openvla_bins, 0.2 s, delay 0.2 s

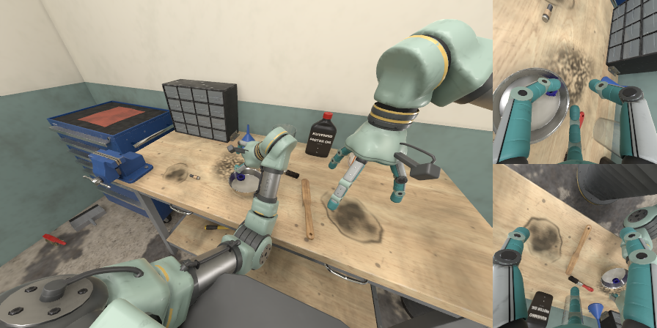R 240 50 370, 0 80 60, -92 -23 31, 142, tips 0 -82 147, 71 41 147, -71 41 147. L -17 -16 645, -44 14 89, -38 -93 -4, 51, tips 0 33 146, 29 -17 147, -29 -17 147. Camera 1396, 0 -80 -60

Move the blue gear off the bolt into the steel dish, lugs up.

128 128 128 128 128 128 255 128 128 128 128 128 128 128 128 128 128 128 128 128 128 128 91 128 128 128 128 128 128 128 128 128
